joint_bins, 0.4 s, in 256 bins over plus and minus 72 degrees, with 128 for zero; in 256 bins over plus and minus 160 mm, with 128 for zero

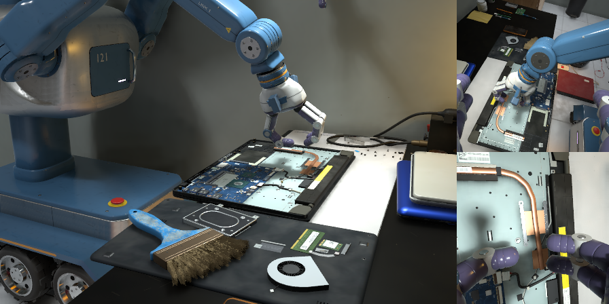R joints 133 -16 76 34 -37 -9, 683 -50 64, 32 24 -92, 95 -7 32, 26, tips 0 -22 129, 12 21 131, -12 21 131. L joints 150 2 66 54 -82 5, 614 52 365, 9 -82 -57, -98 -18 11, 126, tips 0 75 145, 12 -74 147, -12 -74 147. Torso joints 188. Camera 936 -958 349, -40 86 -31, 91 42 -1

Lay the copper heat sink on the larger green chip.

104 130 88 101 95 155 51 128 128 128 128 128 128 128 128 128 128 128 128 128 128 128 255 128 128 128 128 128 128 128 128 128 128
